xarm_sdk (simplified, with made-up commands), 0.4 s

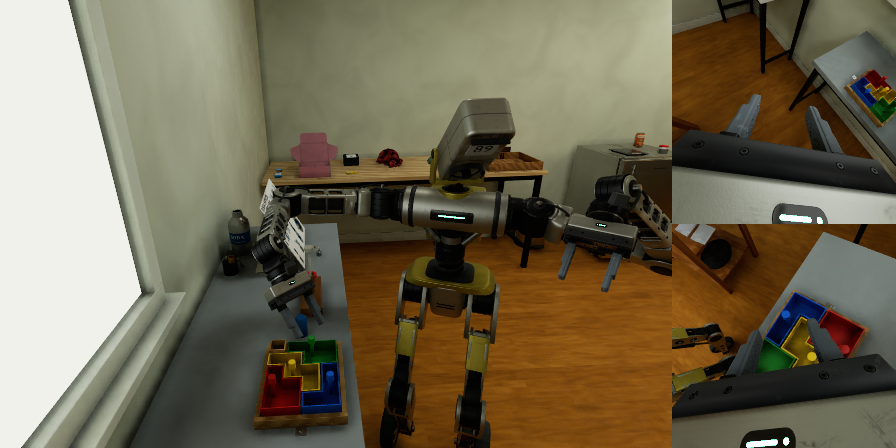R 516 -272 174, 27 61 -75, 92 -40 1, 60. L 431 270 353, 71 -28 -65, -37 -93 -1, 60. Base. Camera 1192 69 735, -86 -34 -37, -35 93 -3
right.set_servo_cartesian([515.5, -272.1, 174.0, 179.4, -41.7, 67.0])
right.set_gripper_position(462)
left.set_servo_cartesian([431.1, 269.9, 352.6, -179.4, -49.8, -22.0])
left.set_gripper_position(461)
base.move(0.0, 0.0, 0.0)

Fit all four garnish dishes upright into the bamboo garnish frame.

finish()
